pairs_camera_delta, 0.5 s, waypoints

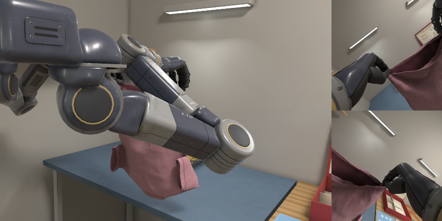R 26 -66 829, 36 69 63, 48 -71 51, 0, tips 12 51 120, 21 51 124, 4 58 127, -13 49 121, -27 50 109. L -159 -96 974, 50 72 49, -64 68 -34, 0, tips 16 -50 119, 17 -59 125, 4 -54 123, -12 -53 122, -27 -54 110. Base. Camera 484, 4 -99 -16

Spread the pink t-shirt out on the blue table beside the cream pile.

R: position x=+0 y=+0 z=+0 thumb thumb_x=+7 thumb_y=+21 thumb_z=-13 index index_x=-1 index_y=-14 index_z=-7 middle middle_x=+0 middle_y=-13 middle_z=-7 ring ring_x=+0 ring_y=+0 ring_z=+0 little little_x=+0 little_y=+0 little_z=+0 | L: position x=+0 y=+0 z=+0 thumb thumb_x=+2 thumb_y=-19 thumb_z=-11 index index_x=+2 index_y=+19 index_z=-8 middle middle_x=+0 middle_y=+5 middle_z=-3 ring ring_x=+0 ring_y=-1 ring_z=+0 little little_x=+0 little_y=+0 little_z=+0 | base forward=+0 left=+0 turn_left=+0.0
